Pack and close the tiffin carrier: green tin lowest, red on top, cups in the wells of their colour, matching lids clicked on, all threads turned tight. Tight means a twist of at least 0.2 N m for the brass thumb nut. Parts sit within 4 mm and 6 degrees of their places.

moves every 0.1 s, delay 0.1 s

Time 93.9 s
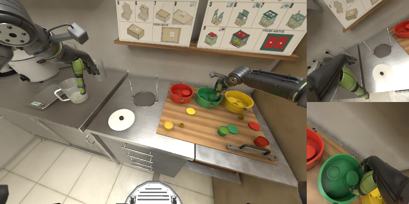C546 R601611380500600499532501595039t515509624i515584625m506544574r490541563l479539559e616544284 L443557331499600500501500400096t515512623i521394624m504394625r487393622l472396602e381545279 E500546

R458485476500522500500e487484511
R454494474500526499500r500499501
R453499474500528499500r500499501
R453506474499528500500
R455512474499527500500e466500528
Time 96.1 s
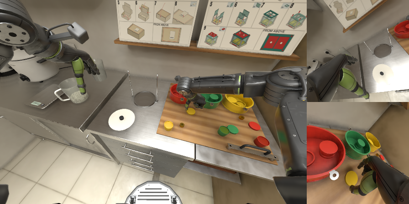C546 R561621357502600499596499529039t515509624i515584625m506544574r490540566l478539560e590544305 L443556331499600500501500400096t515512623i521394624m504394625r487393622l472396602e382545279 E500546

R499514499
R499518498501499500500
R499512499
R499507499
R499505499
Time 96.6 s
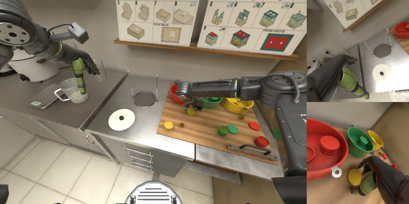C546 R561628357502600500595499530042t515508624i515586625m506544574r490540566l478539560e590547305 L443556331499600500501500400096t515512623i521394624m504394625r487393622l472396602e382545279 E500546

R499504498
hold
hold
hold
Rt500505500i500494500
R499500499
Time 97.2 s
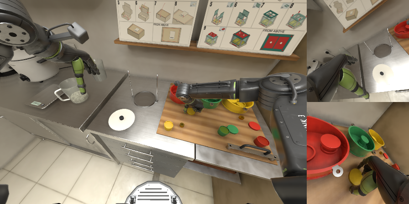C546 R561629357501600500595499530042t515508624i515586625m506544574r490540566l478539560e590548305 L443556331499600500501500400096t515512623i521394624m504394625r487393622l472396602e382545279 E500546

Rt500505500i500495500
Rt500504500i500495500
Rt500504500i500495500
Rt500504500i500495500
Rt500501500i500499500
Rt501506500i501495500m500500499r500500499l501500499
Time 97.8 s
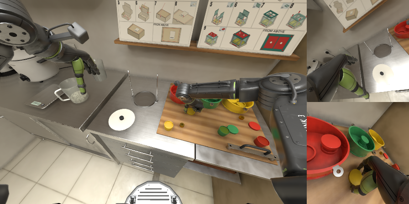C546 R561629357501600500595499530035t515511624i515578625m506544574r490540566l478539560e590548305 L443556331499600500501500400096t515512623i521394624m504394625r487393622l472396602e382545279 E500546

Rt501508500i501493500m500500497r500500497l501500497
Ri501493499
Rt500509499i500492499m500500497r500500497l501500497
Rm500500497r500500497
Ri501493499m500500497l500500498
Rm500500497r500500497l500500498
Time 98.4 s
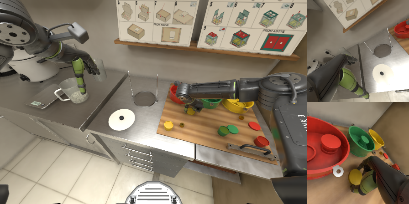C546 R561629357501600500595499530033t515512624i515577625m506544569r490540561l479539556e590548305 L443556331499600500501500400096t515512623i521394624m504394625r487393622l472396602e382545279 E500546

R499495498
R499485497500499499500m500500497r500501498l500501498
R493476494500495500500
R484473487500490500500e502482497
R474476479500484500500m500501499r500501499l500501499
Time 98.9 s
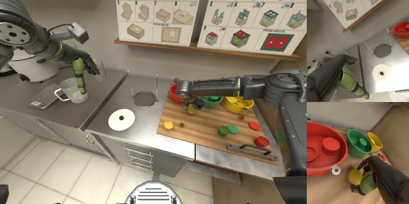C546 R560624356501600500594499533033t515513624i515577625m507544566r490541558l478540553e591545304 L443556331499600500501500400096t515512623i521394624m504394625r487393622l472396602e382545279 E500546

R465481473500479500500
R460486469500476500500
R458489468500475500500e491489502
R457492467499475500500
R458493468499476500500
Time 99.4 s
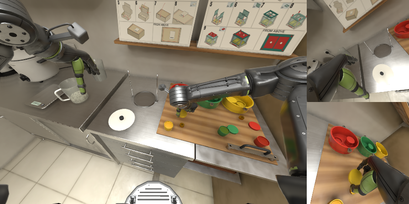C546 R539614341501600501571498570033t515513624i515577625m506545565r490541558l478541552e589537304 L443556331499600500501500400096t515512623i521394624m504394625r487393622l472396602e382545279 E500546

R462494470500479500500
R467495474500484500500
R476497481499490500500e486497505
Re493497502
R497499498500499500500
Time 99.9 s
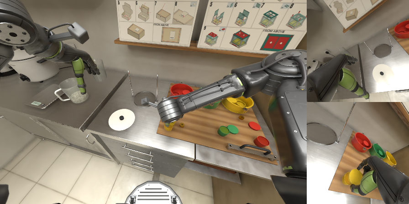C546 R523612328502600501547499588033t515513624i515577625m506545565r490541558l478541552e580535307 L443556331499600500501500400096t515512623i521394624m504394625r487393622l472396602e382545279 E500546

hold
hold
R499514500t501506500i500494500r500501500
R499527502t501505500i500495500m500500501r500501501l501500501
R499523502i500495500m500499502r500500502
R499511500500500501500t500504500i500496500m500499503l501499502
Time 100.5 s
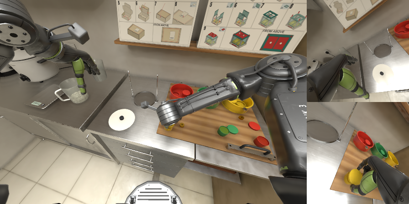C546 R523617328502600501546499589033t515513624i515578625m506545565r490542558l478541552e579538308 L443557331499600500501500400096t515512623i521394624m504394625r487393622l472396602e382545279 E500546

R499505498r500499502l500499502
R499504498t500503500m500500502r500499502l500499502
R499503499m500500502
Ri501497499m500500502r500500502l500500501
Rl500500501
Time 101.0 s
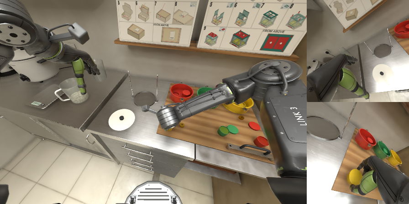C546 R523623329501600501546499589034t515512624i515578626m506544569r490541561l479540555e579541309 L443557331499600500501500400096t515512623i521394624m504394625r487393622l472396602e382545279 E500546

Rm500500501
Rt500502500i500498500
Rt500501500i500499500
Rt500499500i500501500m500500499
Rt500497500i500503500
Rt500495500i500505500
Ri500506500m500500502r500500501l500500501
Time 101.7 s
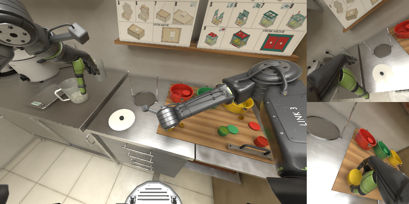C546 R523623329501600501546499589037t515510624i515580625m506544569r490541562l478540556e579541309 L443557331499600500501500400096t515512623i521394624m504394625r487393622l472396602e382545279 E500546

Rt500499500m500500504r500500502l500500502
hold
R499498499m500500503r500500502
R499492498l501500501
R499487497r500499501
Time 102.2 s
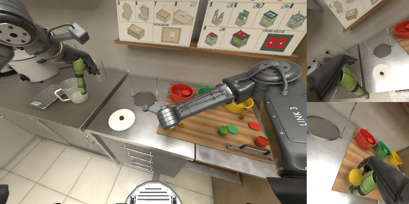C546 R523622329501600501546499589041t515508624i515585625m506543574r490541565l478540558e579541309 L443557331499600500501500400096t515512623i521394624m504394625r487393622l472396602e382545279 E500546

R496489491e497491499
R492494484499500500500l500499501
R489499480
R488503480
R492507486
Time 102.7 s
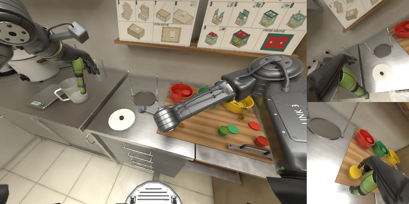C546 R519618322501600500546500589041t515508624i515585625m506543574r490540566l479539560e576538309 L443556331499600500501500400096t515512623i521394624m504394625r487393622l472396602e382545279 E500546

R497509494
R499510498
R500513498
R500513498
hold
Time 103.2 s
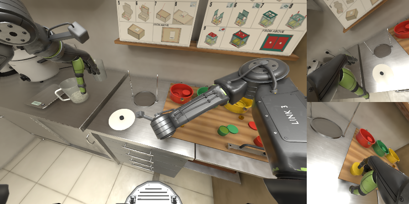C546 R518621321501600503546497589041t515508624i514585624m506543574r490540566l479539560e573541311 L443556331499600500501500400096t515512623i521394624m504394625r487393622l472396602e382545280 E500546

Ri501500501
hold
Ri502501502
R500512498
R500514498
hold
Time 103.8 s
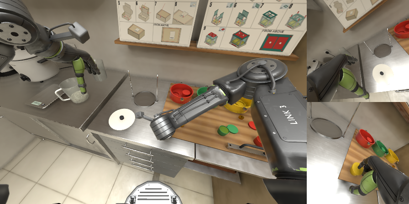C546 R518621321502600504546495588041t515508624i514585625m506543574r490540566l479539560e572541312 L443556332499600500501500400096t515512623i521394624m504394625r487393622l472396602e382545281 E500546

hold
R500504499i503502501
R500494499
R500491501e506491496
R500490501i500499500e506491497
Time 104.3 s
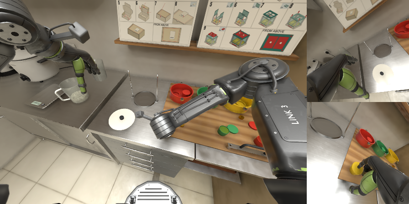C546 R518620321502600502546498589042t515508624i516587626m506543574r490540566l479539560e573540311 L443556332499600500501500400096t515512623i521394624m504394625r487393622l472396602e382545280 E500546

R503494506i498499499
R507498512500500500500i498499499
R509502516
R508505516
R504511510
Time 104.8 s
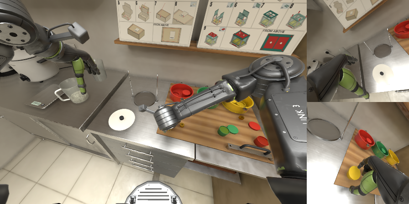C546 R521618326501600500547499589042t515508624i515586625m506543574r490540566l479539560e577538309 L443556331499600500501500400096t515512623i521394624m504394625r487393622l472396602e382545279 E500546

R501516503
R499511499
hold
R499499499
hold
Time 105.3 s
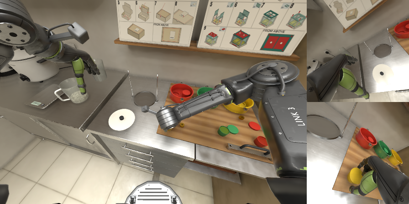C546 R522624328501600500547499589042t515508624i515586625m506543574r490540566l479539560e578542309 L443556331499600500501500400096t515512623i521394624m504394625r487393622l472396602e382545279 E500546

Rt500504500i500495500
hold
Rt500504500i500495500
Rt500503500i500495500
Rt500503500i500495500
Rt500503500i500499500
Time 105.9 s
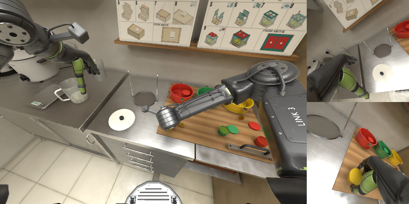C546 R522624329501600500547499589034t515512625i515580625m506543574r490540566l479539560e578542309 L443556331499600500501500400096t515512623i521394624m504394625r487393622l472396602e382545279 E500546

Ri500497500m500500499
Rt501505499i501495499m500500497r500500498l500501498
R499498499i501494499r500500497l501500497
R499489499t500506499i500493499m500500497l501500497e502491498
R502478500t500506500i500494500m500500497r500500497l501500497e506483495
R512472503m500500497
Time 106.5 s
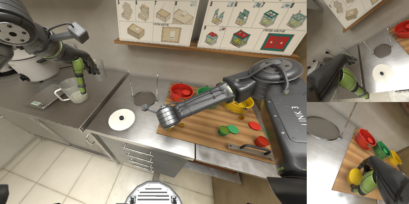C546 R523620329501600500546499589033t515513624i515578625m506544571r491540563l479539557e578540309 L443556331499600500501500400096t515512623i521394624m504394625r487393622l472396602e382545279 E500546

R525472507m500500497r499501498l500501498
R537478512
R545483515
R549487516500501499500m500501499r500501499l500501499e543495472
R550490516e540497470
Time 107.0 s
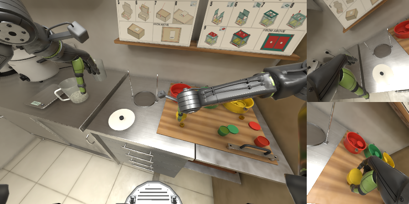C546 R541608335501600500547500588033t515513624i515578626m506544567r490541560l479540554e596533299 L443556331499600500501500400096t515512623i521394624m504394625r487393622l472396602e382545279 E500546

R549491517e537502469
R549492517501501500500e534505469
R550492516e530506469
R551492516e525507471
R550493516500501499500e521509474
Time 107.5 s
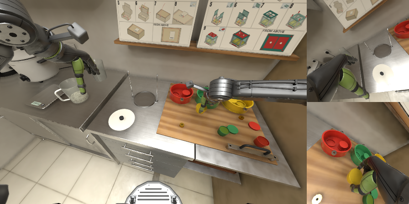C546 R569605345501600500548500588033t515513624i515578626m506545566r490541559l478541554e616533282 L443556331499600500501500400096t515512623i521394624m504394625r487393622l472396602e382545279 E500546

R550492517e518516478
R550492517501501499500e515515480
R550493516e511509483
R550492516e507505488
R550492516500501500500
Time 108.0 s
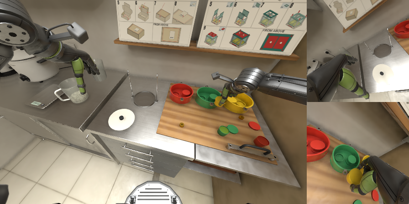C546 R597601354501600500549500587033t515513624i515578626m506545566r490541559l478541554e626540269 L443556331499600500501500400096t515512623i521394624m504394625r487393622l472396602e382545279 E500546

R550493516
R550493517501501499500
R551493517501501499500
R550495516e495499511
R549501515500501499500
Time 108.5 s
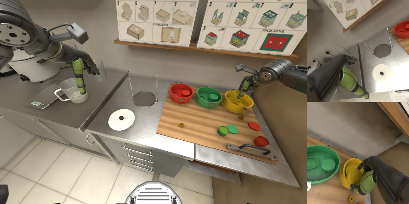C546 R625598364500600499550500587033t515513624i515578626m506545566r490541559l478541554e627542266 L443556331499600500501500400096t515512623i521394624m504394625r487393622l472396602e381545279 E500546

R546506515501501499500
R535516511
R522521507
R509515502
R501504500
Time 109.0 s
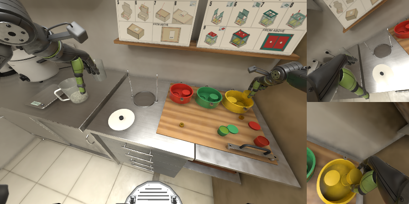C546 R645605371501600500551500586033t515513624i515578626m506545566r490541559l478541554e624544273 L442556331499600500501500400096t515512623i521394624m504394625r487393622l472396602e381545279 E500546

hold
Rt499506499r500501499
R498499498
hold
R498499497
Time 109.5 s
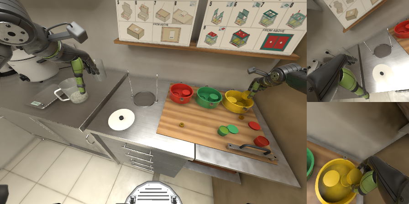C546 R645606371501600500551499586033t514513624i515578626m506545566r490542559l478541553e624545273 L442556331499600500501500400096t515512623i521394624m504394625r487393622l472396602e381545279 E500546

hold
hold
R498498498
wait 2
R499509498
R499521497499501500500
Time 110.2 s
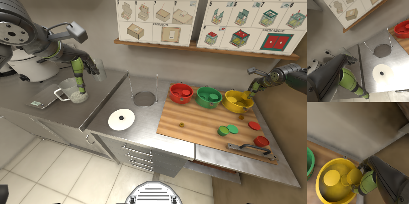C546 R645606371501600500551499586033t514513624i515578626m506545566r490542559l478541553e624545273 L442556331499600500501500400096t515512623i521394624m504394625r487393622l472396602e381545279 E500546

R499526497499501501500
R499523497
R499516497
R499509498e496503506
R498506498t501506500e496501506
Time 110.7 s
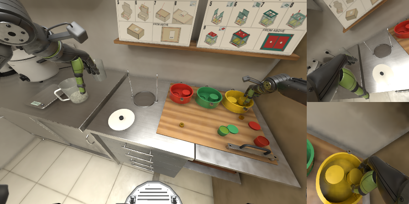C546 R646618370500600499551501586033t514513624i515578626m506545566r490542559l478541553e623549274 L442556331499600500501500400096t515512623i521394624m504394625r487393622l472396602e381545279 E500546

R498506498
hold
hold
hold
hold
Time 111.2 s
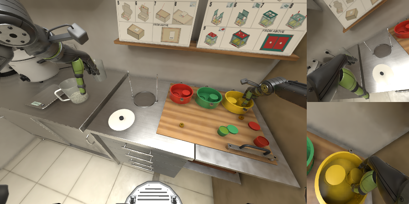C546 R646621370500600499552500586031t515515624i515578626m506545566r490542559l478541553e623550275 L443557331499600500501500400096t515512623i521394624m504394625r487393622l472396602e381546279 E500546

R498499498t500502500i500497500
Rt500499500i500499500
Rt500498500i500502500
Rt500496500i500504500
Rt500495500i500506500m500500502r500500502l500500501
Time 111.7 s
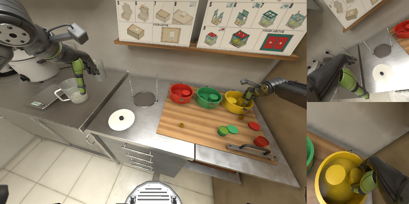C546 R646621370500600499552500586033t515514624i515579626m506545566r490542559l478541553e623550275 L443557331499600500501500400096t515512623i521394624m504394625r487393622l472396602e381546279 E500546

Rm500499505r500498503l500499504
Rt500498500i500502500m500499505r500498504
Rm500499505r500498503l501498503
R499492498m500500503r500500502l501499503
R499482498r500500502l500500502
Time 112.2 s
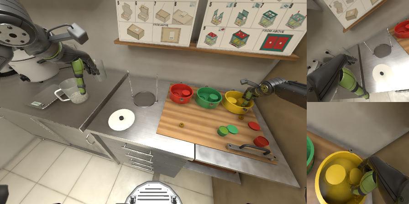C546 R645621370500600499552501586040t515509624i515585626m506543572r490540563l478539557e623550275 L442557331499600500501500400096t515512623i521394624m504394625r487393622l472396602e381546279 E500546

R496473497r500500502l500500501
R491469495m500500501r500500502
R481473490
R470483484
R463492481e506495486
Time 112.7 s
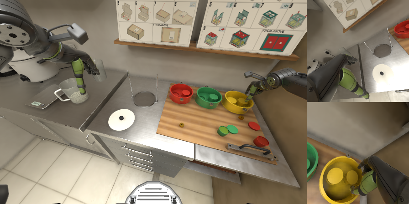C546 R642609368500600500551500586040t515509624i515585626m506543574r490540566l479539559e625546271 L442557331499600500501500400096t515512623i521394624m504394625r487393622l472396602e381546279 E500546

R463496480e504494490
R472498485e502497494
R486498493
R496500497
hold
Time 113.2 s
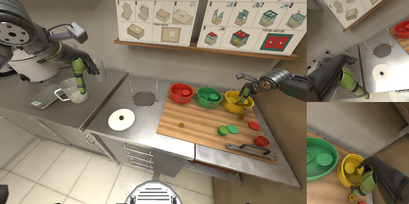C546 R627607361501600500552500586040t515509624i515585626m506543574r490540566l479539559e628544264 L443556331499600500501500400096t515512623i521394624m504394625r487393622l472396602e381545279 E500546

hold
B500504495
B502514482
R498498499 B504527464
B505538449
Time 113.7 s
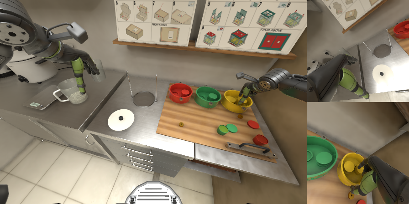C546 R627607361500600499552501586040t515509624i515585626m506543574r490540566l479539559e627544265 L442556332499600500501500400096t515512623i521394624m504394625r487393622l472396602e380545280 E500546

B506544441
B507545441
B506539448
B504529461
B502515479
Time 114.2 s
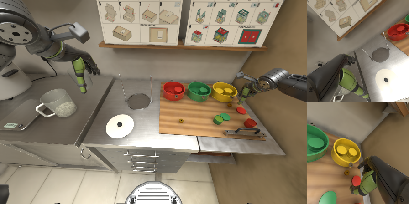C546 R628606362501600499552500586040t515509624i515585626m506543574r490540566l479539559e630544266 L443557332500600500501500400096t515512623i521394624m504394625r487393622l472396602e384545281 E500546

hold
hold
hold
hold
hold
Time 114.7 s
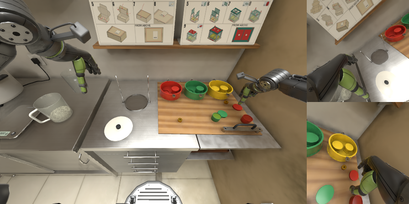C546 R628607362500600499552501586040t515509624i515585626m506543574r490540566l479539559e628544266 L443556332499600500501500400096t515512623i521394624m504394625r487393622l472396602e382545281 E500546

hold
hold
hold
R499500498500499500500t500498500i500502500
R489507493500495500500t500497500i500503500
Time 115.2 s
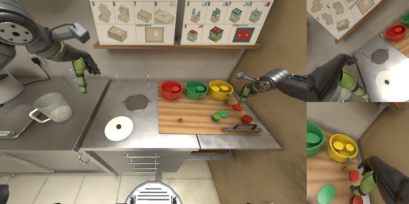C546 R628607362500600499552501586040t515509624i515585626m506543574r490540566l479539559e629544266 L443556332499600500501500400096t515512623i521394624m504394625r487393622l472396602e383545281 E500546

R479515488501491500500
R471521484501486500500
R467524482500483500500
R468523482500484500500
R473519485501487501500
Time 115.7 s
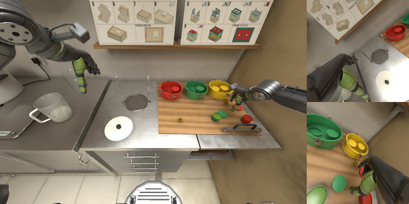C546 R616616356501600500533500594044t515506624i515587626m506543574r490540566l479539559e631547262 L443556332499600500501500400096t515512623i521394624m504394625r487393622l472396602e383545281 E500546

R484510491501493501500
R495503496500498500500
R499499499
hold
hold
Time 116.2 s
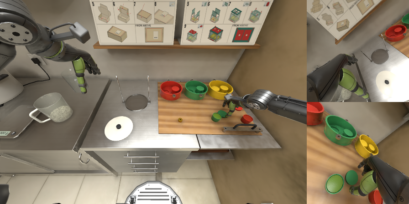C546 R609622352501600500522500598044t515506624i515587626m506543574r490540566l479539559e632549260 L443556332499600500501500400096t515512623i521394624m504394625r487393622l472396602e383545281 E500546

hold
R500498500
R501498501
hold
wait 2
R499509499t501503500i501499500
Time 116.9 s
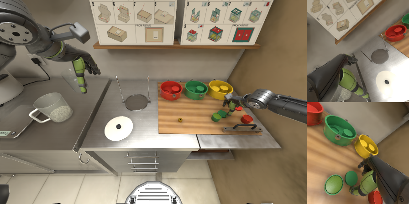C546 R610622352501600500522500598044t515506624i515587626m506543574r490540566l479539559e631549260 L443556332499600500501500400096t515512623i521394624m504394625r487393622l472396602e383545281 E500546

R499519499t501508500i501494500m500500497r500501498l500501498
R499517499t500503500i500499500m499500500r500501500l501500500
R499509500t500498500m500500501r500500501l500500501
R499505499
R499504498
